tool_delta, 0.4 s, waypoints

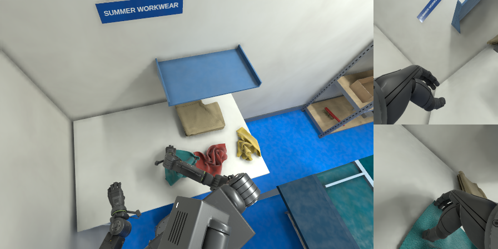R -50 1200 407, 0 100 0, -5 0 100, 60, tips 12 3 105, 18 75 105, 3 76 104, -11 76 102, -23 75 92. L -273 1013 167, -20 83 53, 29 56 -78, 27, tips 12 -19 104, 17 -59 105, 3 -59 106, -10 -60 102, -23 -61 92. Base. Camera 1214, 5 88 47, 100 -6 0

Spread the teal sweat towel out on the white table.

R500500504500500500490t501504500i500494500m500495500r500496500l500496500 L500500501500500500499t500501501i500500500m500500500r500501500l499500500 B500500500
